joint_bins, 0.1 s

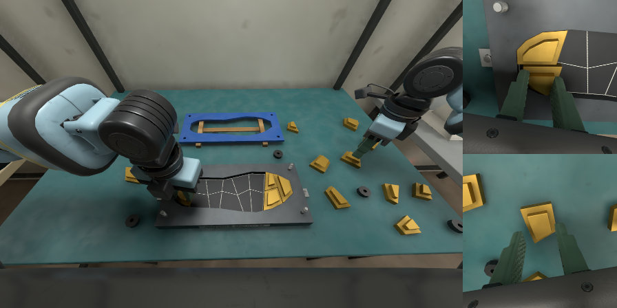R joints 116 65 -77 106 90 -100 -3, 492 -367 54, -1 -1 -100, 69 -72 0, 35. L joints 118 35 -81 131 93 -98 86, 362 116 46, 0 1 -100, -18 -98 -1, 26. Torso joints 344. Base. Head 0 52. Camera 211 0 388, 62 0 -78, 0 -100 0

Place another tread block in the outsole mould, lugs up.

128 128 128 128 128 128 128 81 128 129 128 129 128 128 127 33 128 128 128 128 128 128
